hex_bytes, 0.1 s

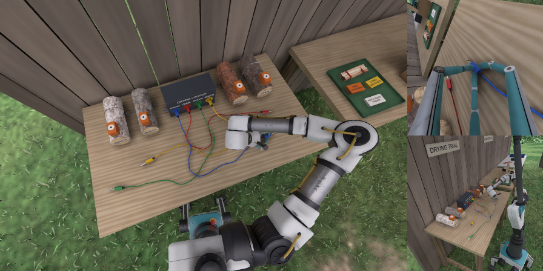R 329 828 314, 70 65 31, -59 76 -26, 14, tips 0 -11 198, 14 6 199, -13 6 199. Base. Camera 846, 0 93 36, 100 0 0

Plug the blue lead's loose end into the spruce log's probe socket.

79E75775A76C805853FFC80080080080080080080C7F37FD800800800
